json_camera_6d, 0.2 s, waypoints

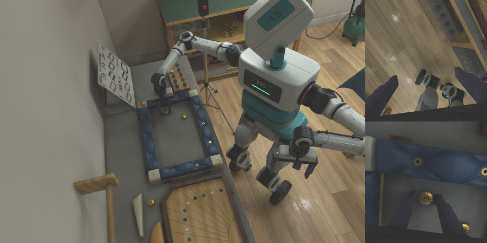R -105 -61 1669, 10 64 76, 97 -22 6, 47. L 447 217 1154, 10 63 77, -97 -9 20, 128. Base. Camera 1242, -10 -64 -76
{"right": {"position": [-0.105, -0.061, 1.669], "rotation": [-0.206, -0.737, 0.644, 0.973, -0.224, 0.055], "gripper": 0.047}, "left": {"position": [0.447, 0.217, 1.154], "rotation": [-0.197, 0.767, -0.610, -0.975, -0.089, 0.204], "gripper": 0.128}, "base": [0.000, 0.000, 0.000]}

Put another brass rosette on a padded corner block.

{"right": {"position": [-0.105, -0.061, 1.669], "rotation": [-0.215, -0.736, 0.642, 0.972, -0.225, 0.067], "gripper": 0.007}, "left": {"position": [0.447, 0.217, 1.154], "rotation": [-0.197, 0.767, -0.610, -0.975, -0.089, 0.204], "gripper": 0.128}, "base": [0.000, 0.000, 0.000]}
